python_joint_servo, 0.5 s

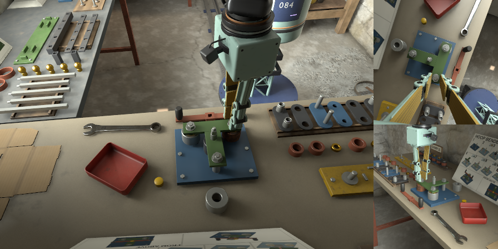R joints 26 49 99 0 32 53, 759 -350 95, 0 0 -100, -98 -19 0, 28. Torso joints 166. Camera 1179 -469 562, -65 0 -76, 6 100 -5
arm.servo_j([0.447, 0.854, 1.724, -0.003, 0.565, 0.931])
arm.gripper.move(0.028)
torso.move(0.166)

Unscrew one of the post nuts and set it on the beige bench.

arm.servo_j([0.447, 0.855, 1.722, -0.001, 0.567, 1.747])
